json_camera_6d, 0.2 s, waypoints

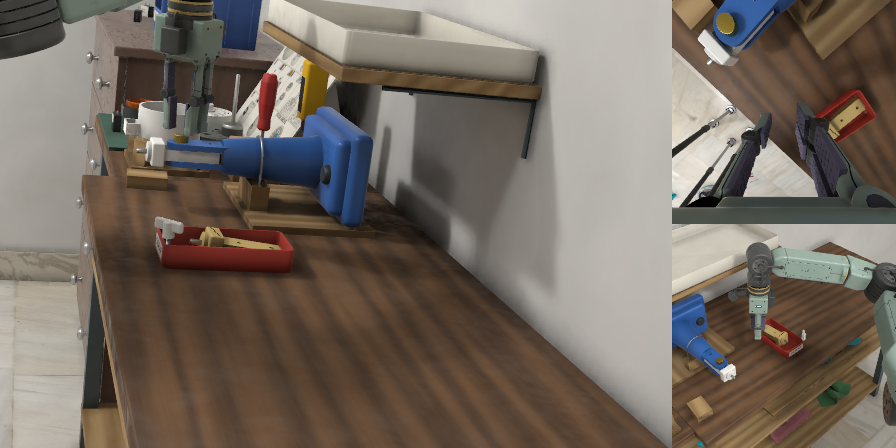R -222 -153 1550, -11 94 31, 89 23 -39, 31. Camera 471, 13 -95 -27
{"arm": {"position": [-0.222, -0.153, 1.550], "rotation": [0.436, -0.234, 0.869, 0.893, 0.232, -0.386], "gripper": 0.031}}

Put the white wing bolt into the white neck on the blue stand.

{"arm": {"position": [-0.215, -0.093, 1.428], "rotation": [-0.578, -0.325, 0.748, 0.810, -0.124, 0.573], "gripper": 0.031}}
